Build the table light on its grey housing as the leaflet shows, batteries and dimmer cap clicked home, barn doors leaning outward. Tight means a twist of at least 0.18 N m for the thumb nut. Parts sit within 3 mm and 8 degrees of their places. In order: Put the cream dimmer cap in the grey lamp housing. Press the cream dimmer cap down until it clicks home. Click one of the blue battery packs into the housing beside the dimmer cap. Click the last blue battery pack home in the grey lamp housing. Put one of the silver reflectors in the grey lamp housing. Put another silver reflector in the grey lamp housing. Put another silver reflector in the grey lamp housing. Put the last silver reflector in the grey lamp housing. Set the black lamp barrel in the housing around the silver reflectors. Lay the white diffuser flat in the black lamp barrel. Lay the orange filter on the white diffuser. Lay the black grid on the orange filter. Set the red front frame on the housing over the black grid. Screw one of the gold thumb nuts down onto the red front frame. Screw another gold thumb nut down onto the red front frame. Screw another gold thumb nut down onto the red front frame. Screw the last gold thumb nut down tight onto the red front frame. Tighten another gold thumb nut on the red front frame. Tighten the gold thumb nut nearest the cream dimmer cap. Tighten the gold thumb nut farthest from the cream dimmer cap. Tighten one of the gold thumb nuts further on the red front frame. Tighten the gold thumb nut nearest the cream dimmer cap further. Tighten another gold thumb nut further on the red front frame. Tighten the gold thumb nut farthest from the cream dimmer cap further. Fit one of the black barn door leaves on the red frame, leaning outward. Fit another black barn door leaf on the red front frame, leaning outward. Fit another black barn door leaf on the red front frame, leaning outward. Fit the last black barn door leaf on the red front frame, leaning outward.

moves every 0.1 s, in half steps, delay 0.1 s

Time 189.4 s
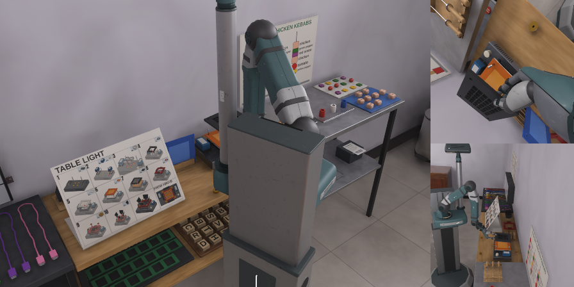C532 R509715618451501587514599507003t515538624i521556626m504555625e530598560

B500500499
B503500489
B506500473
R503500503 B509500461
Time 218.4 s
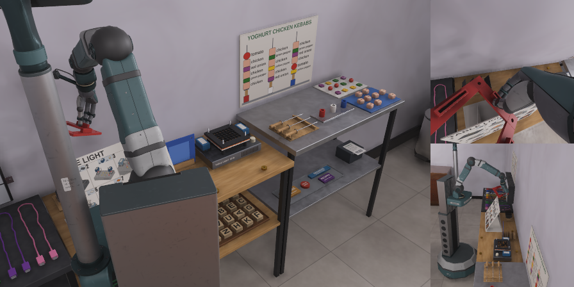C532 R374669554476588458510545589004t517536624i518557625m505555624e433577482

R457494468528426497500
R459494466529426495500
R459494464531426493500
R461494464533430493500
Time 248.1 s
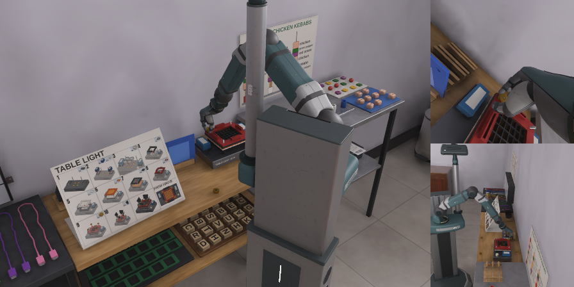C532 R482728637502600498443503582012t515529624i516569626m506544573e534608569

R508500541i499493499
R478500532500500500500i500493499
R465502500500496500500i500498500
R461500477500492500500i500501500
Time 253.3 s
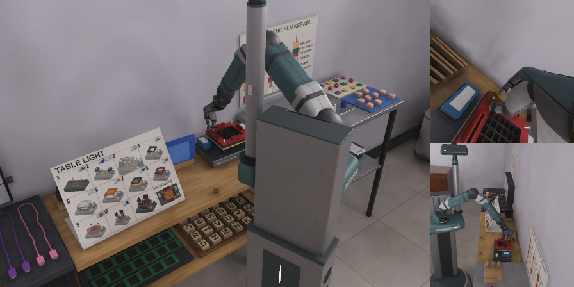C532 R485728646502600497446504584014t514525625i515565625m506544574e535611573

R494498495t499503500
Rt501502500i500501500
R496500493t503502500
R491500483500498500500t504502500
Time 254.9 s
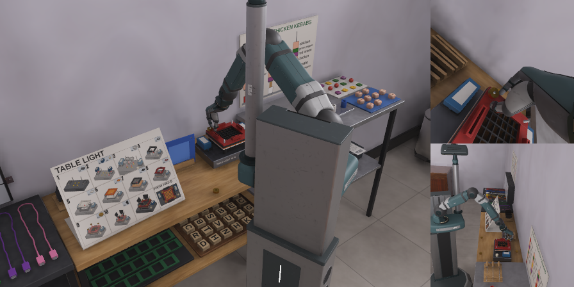C532 R488728645502600497447504585012t516527625i515565625m506544574e536610573

R463498478501492501500t501500500i500501500
R464498477501492501500i500502500
R474500475500494500500t505504499
R495500468500496500500t505506499
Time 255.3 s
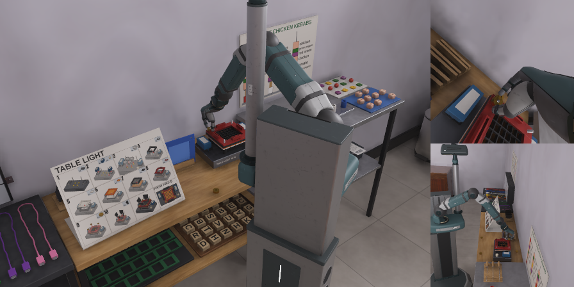C532 R481728641502600497443503582016t513523625i515565625m506544574e533610571

R519500474500500500500
R533498500500504500500t500501500
R534500519500508500500
R540502522500508500500
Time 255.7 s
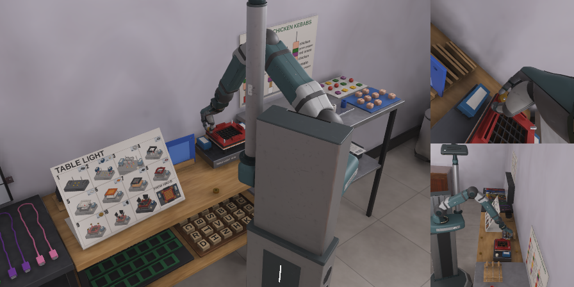C532 R483728638502600498443503582012t516529624i516569626m506544574e534608570

R530502523500506500500t499499500i499494499
R507500534499504499500i500492499
R481500526499500499500
R472500501500496500500i500499500
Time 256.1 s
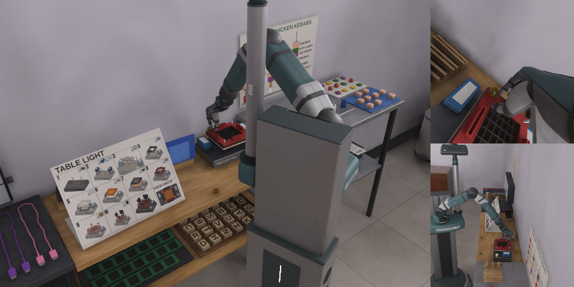C532 R488728643502600497447503585012t515528624i515566625m506544574e536609572

R468498481501494501500i500501500
R464498477501492501500
R475500477500494500500t505504500
R499500469t505506499
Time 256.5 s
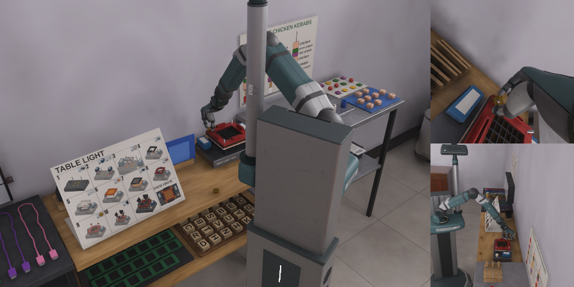C532 R482728641502600497444503582016t512523625i515565625m506544574e534610571

R522498474
R530498498500504500500t500501500
R532500519500508500500
R540502524500508500500
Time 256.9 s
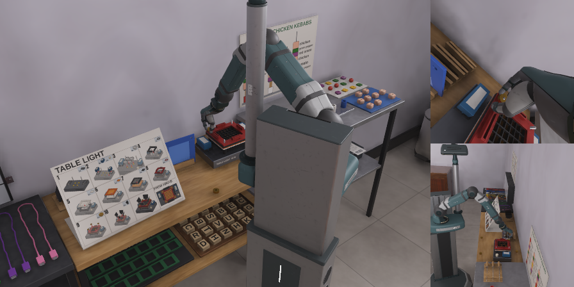C532 R483728637502600498443503582012t516529624i516569626m506544574e534608569

R535502525500506500500t499499500i499494499
R508500532i499492499
R479500525i500496500
R469502501500496500500i500499500
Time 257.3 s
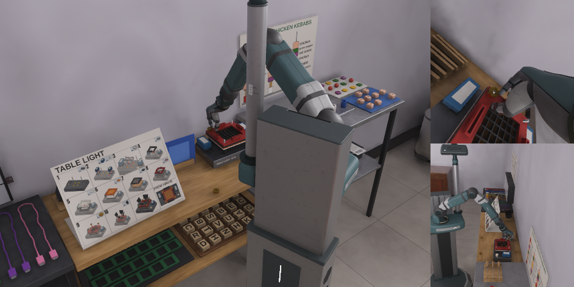C532 R488728643502600498447503585012t515528624i515566625m506544574e536609572

R468498481500494500500i500501500
R465496478500492500500t503502500
R474498475500494500500t505504500
R498500468t504507500
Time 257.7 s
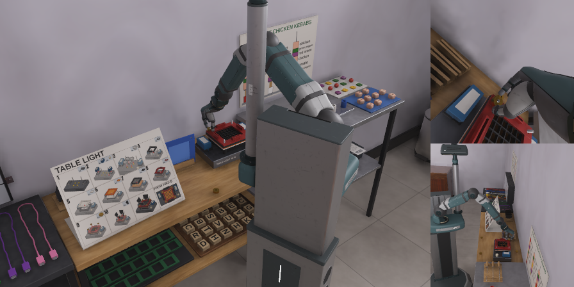C532 R482728642502600497444504582016t512523625i515565625m506544574e534610571

R523500475
R531498499500504500500t500501500
R533500517500508500500t499499500
R540502522500508500500
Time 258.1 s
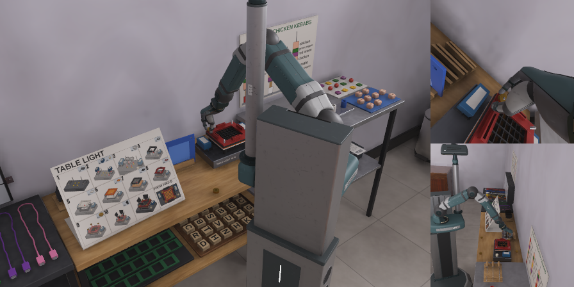C532 R483728638502600498443503582012t516529625i515570626m506544574e534608569

R532502525499508499500i500493499
R507500534i500491499
R481500526500500500500i500495499
R470502499500496500500i500500499
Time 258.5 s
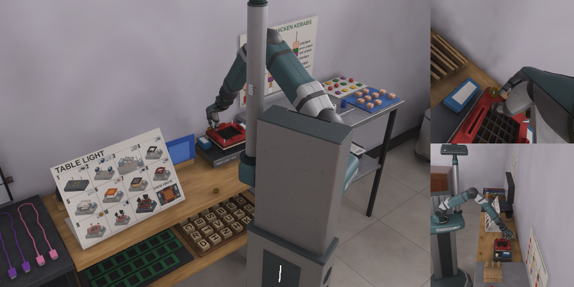C532 R487728644502600497447504585011t515528625i515565625m506544574e536610572

R468498481500492500500i500502500
R464498477500492500500
R474498475501494501500t508503500
R498500468t507506499
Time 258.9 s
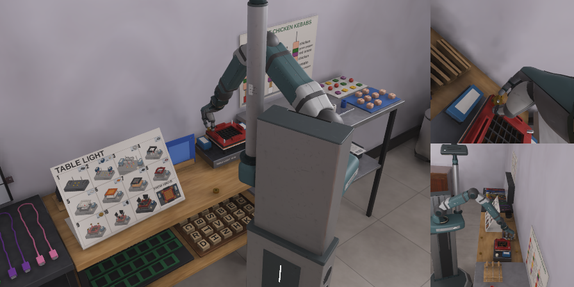C532 R481728641503600497443504582016t512523625i515566625m506544574e533610570

R523500475500500500500t503504499
R531498499500504500500t500501500
R532500519500508500500t498500500
R539502523499508499500t498499500
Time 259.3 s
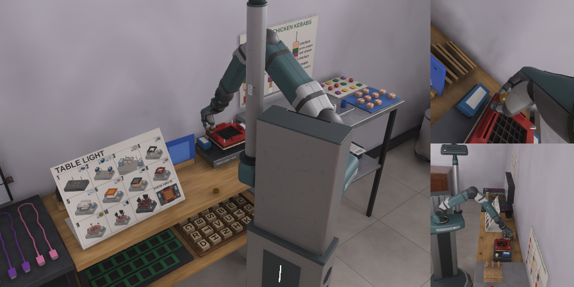C532 R483728637502600498443503582012t517529624i516569626m506544574e534608569

R535500527499508499500i499494499
R508500532i499492499
R479500525500500500500i500496499
R469502501500496500500i500499500
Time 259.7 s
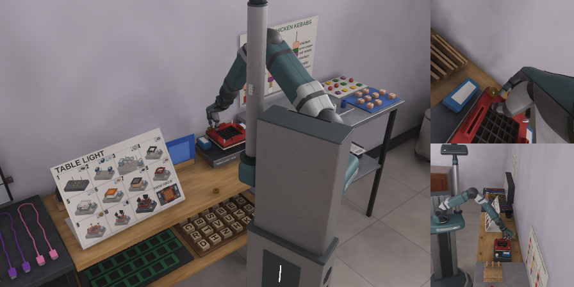C532 R488728643502600497447504585011t515528624i515566625m506544574e536609572

R468498481501492501500i500501500
R464498477501492501500
R474498475500494500500t505504500
R499500469t505506499
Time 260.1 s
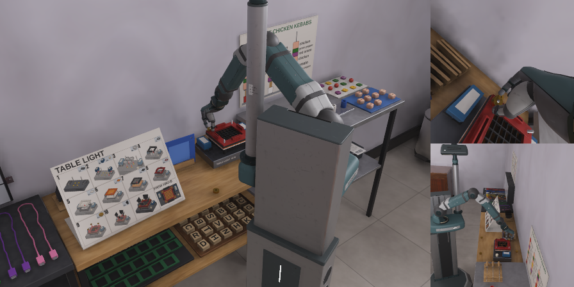C532 R482728641502600497444503582016t512523625i515566625m506544574e534610571

R523500475t502504499
R531498499500504500500t500501500
R533500517500508500500
R540502522500508500500
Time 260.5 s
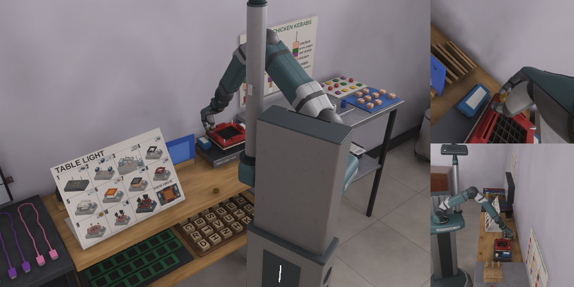C532 R483728638502600498444503583013t516528624i516570626m506544574e535608570

R535502525500508500500t499499500i499493499
R505498532i500491499
R485498533i500496499
R486502517i501500500
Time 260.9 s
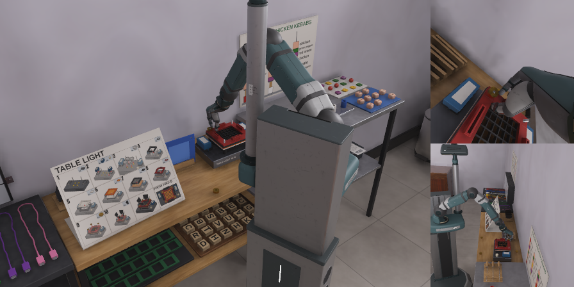C532 R488728643502600497447503585011t515528624i515565625m506544574e536609572

R499500504500500500500i500502500
R501498499
hold
R490500496500498500500
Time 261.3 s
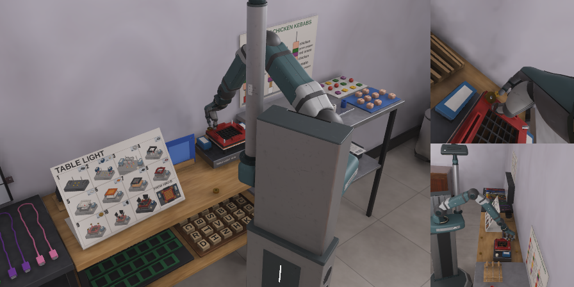C532 R486728645502600497447503585012t515527624i515566625m506544574e536611573

R478500488500494500500
R467500483500492500500
R461500483500492500500t505503500
R472498477t508507500
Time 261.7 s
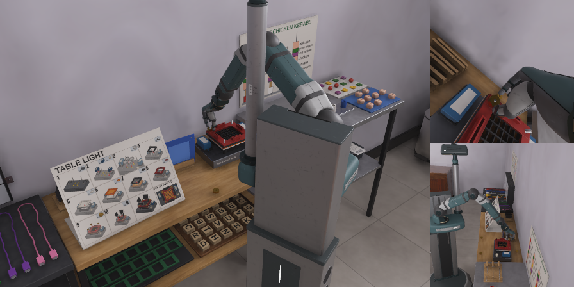C532 R483728643502600497444504583017t509522624i515566625m506544574e534611572

R496498466t512511499
R521500475t507511498
R531500499500504500500t501503499
R532500519500506500500t498499500
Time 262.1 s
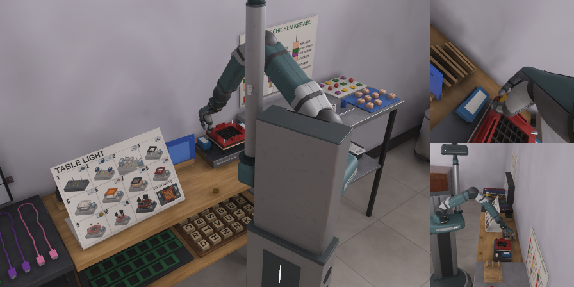C532 R481728638502600497443503582010t518529624i515566625m506544574e533609570

R536502520500508500500t497497501i500498500
R528500523500506500500i500496500
R504498534500504500500i500496500
R478500526500500500500
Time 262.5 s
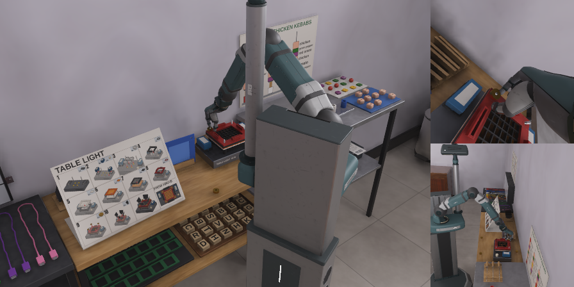C532 R487728643502600498446503584012t515528624i515567626m506544574e536610572

R469502501499496499500i500500499
R468498481500494500500
R464498477500492500500t506504500i500501500
R472500474t511506500
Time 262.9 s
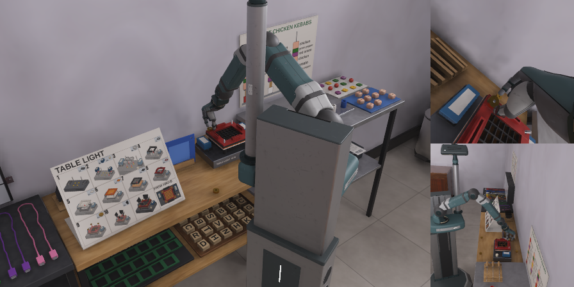C532 R483728644502600497445504583016t507523624i516565625m506544574e534611572

R495500468t512510499
R521500475t507510498
R531498499501504501500t501502500
R533500517500506500500t498499500
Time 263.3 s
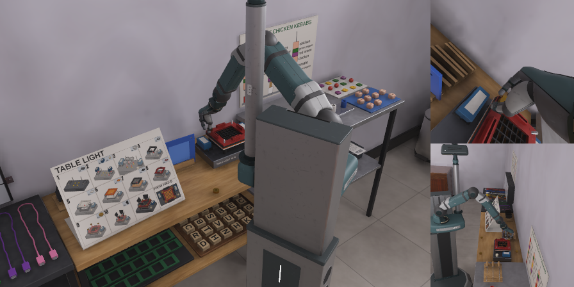C532 R481728638503600497443504582010t518529624i516566625m506544574e533609570

R536502520500508500500t497498501
R528502523500506500500i499496499
R504498534500504500500i500495499
R478500526499500499500i500498500
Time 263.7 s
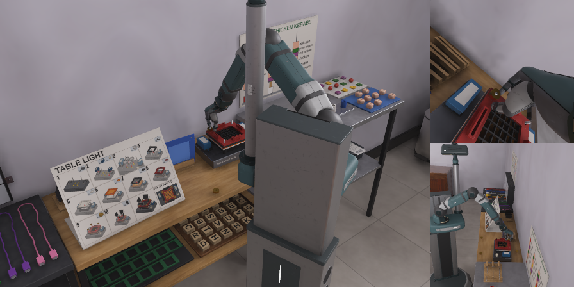C532 R488728643502600497447503585012t516528625i515567625m506544574e536610572

R469500501500496500500
R467498480500492500500
R464498477500492500500t506503499
R472500474t511505500
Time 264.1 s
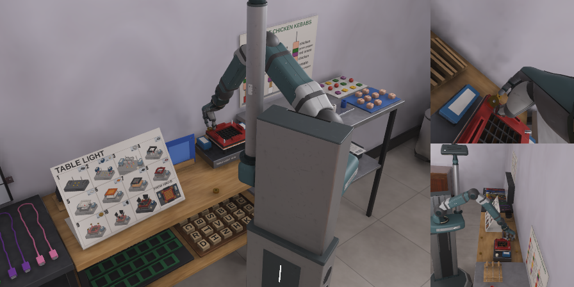C532 R483728644503600497445504583015t506524625i515566626m506544574e534611572

R495500468501498501500t512510499
R521500475t508510498
R531498499500504500500t501502500
R533500517500508500500t497499500
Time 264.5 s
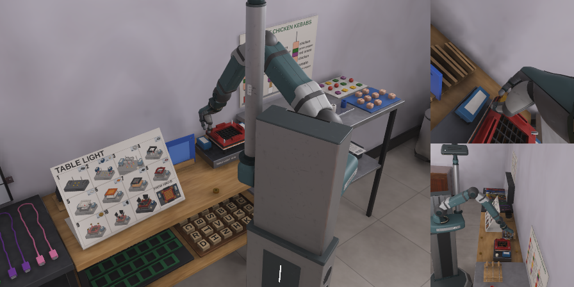C532 R481728638502600498442503582010t518529624i515566626m506544574e533609570

R536502520500508500500
R529500525500506500500
R504498534t499499500i500496499
R478500526i500498499
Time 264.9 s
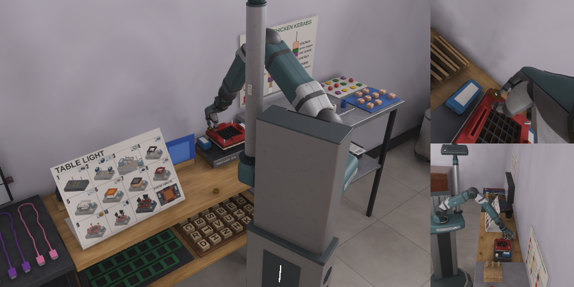C532 R487728642502600498446503584011t516528624i515567626m506544574e536608571

R469502501499496499500i499500500
R467498480500492500500i500501500
R463498476500492500500t506503500
R472500471500494500500t512503501
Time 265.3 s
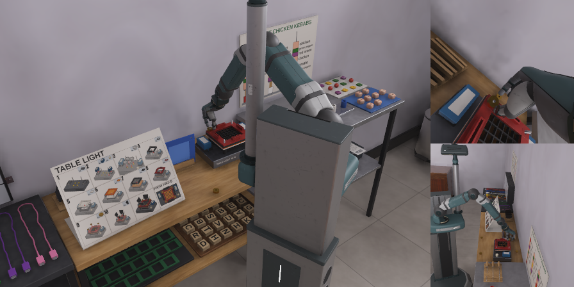C532 R483728644502600497445504583014t505525624i515566625m506544574e534611572

R495504462t517507501
R516506474t514510499
R531500502501506501500t502503499
R534498519500508500500t497500500
